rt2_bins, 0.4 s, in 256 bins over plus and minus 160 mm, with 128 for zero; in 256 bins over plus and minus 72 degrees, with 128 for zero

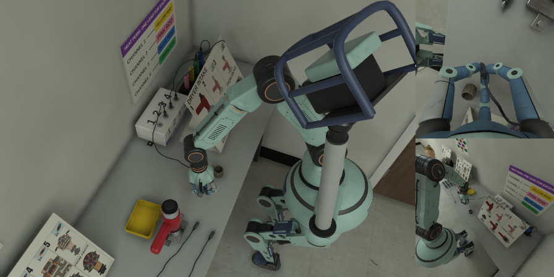R 314 221 57, -15 2 -99, 98 -11 -15, 9, tips 0 -17 145, 9 5 145, -9 5 145. Base. Camera 53 814 1276, 23 -54 -81, -92 -39 0

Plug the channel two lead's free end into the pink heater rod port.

0 128 128 130 128 128 128 255 128 128 128 128 128 128 128 128 128 128 128 128
